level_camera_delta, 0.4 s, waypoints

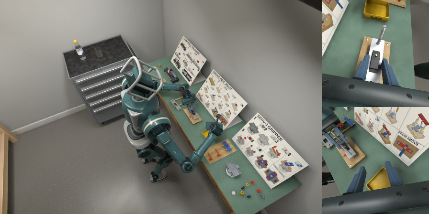R 301 1283 788, 5 70 71, 100 1 -8, 45. L 179 1363 965, 31 70 -64, -90 0 -43, 29. Base. Camera 1427, -5 80 60, 100 6 0

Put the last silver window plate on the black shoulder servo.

R500500500 L496455504501500500523 B500500500
